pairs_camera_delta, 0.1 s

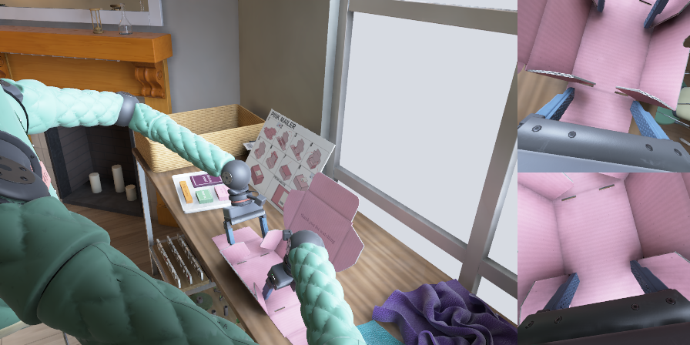R 63 308 1125, -21 63 75, 88 -22 43, 92. L -27 209 1257, 19 97 12, -85 22 -48, 100. Base. Camera 796, 0 -89 -45

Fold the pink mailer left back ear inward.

R: position x=-2 y=+12 z=+9 rotation rx=-0.5 ry=-0.3 rz=-0.4 grip=+1 | L: position x=-26 y=-30 z=+39 rotation rx=+2.5 ry=-14.6 rz=-0.3 grip=+3 | base forward=+0 left=+0 turn_left=-0.1
